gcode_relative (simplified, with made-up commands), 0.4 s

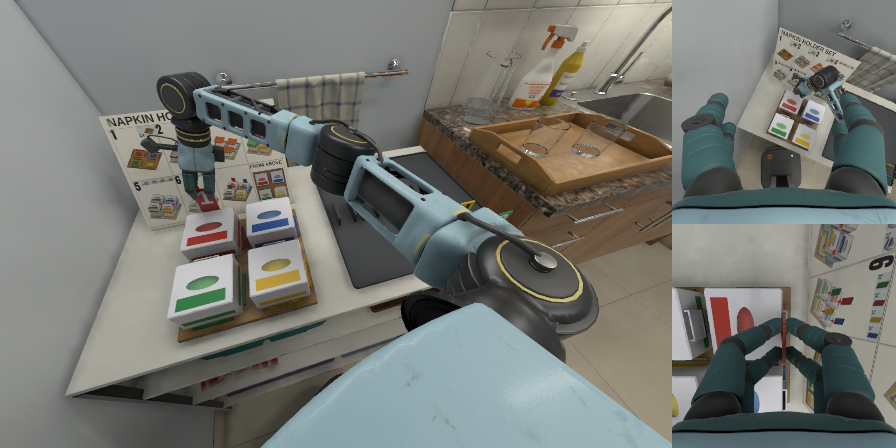R 645 -85 143, 13 26 -96, 91 -42 1, 0, tips 18 -7 131, 19 8 131, -19 7 131, -19 -8 131. L 445 31 610, 64 -7 -77, -4 -100 6, 112, tips 19 66 131, 19 -66 131, -19 -66 131, -19 66 131. Base. Head -41 49. Camera 113 -52 505, 49 -44 -75, -66 -75 0

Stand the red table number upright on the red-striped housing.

T1 G91 G1 X2.3 Y2.7 Z-8.4 A-1.7 B0.6 C0.1 S0.2
T1 M100 (thumb) 0.0 -0.8 1.0
T2 G91 G1 X0.0 Y0.4 Z0.0
